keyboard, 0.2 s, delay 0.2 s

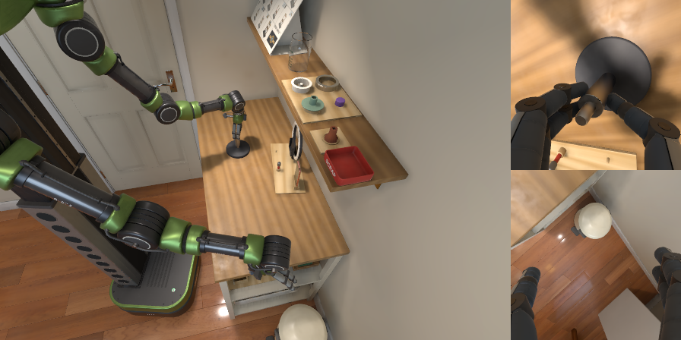R 65 883 275, 29 95 -5, 89 -29 -35, 126, tips 0 -75 146, 12 74 147, -12 74 147. L -86 991 1067, -7 95 -29, 20 30 93, 19, tips 0 20 145, 12 -17 146, -12 -15 147. Base. Camera 1917, 1 77 64, 100 -1 0

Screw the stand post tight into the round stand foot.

L> e1 x14
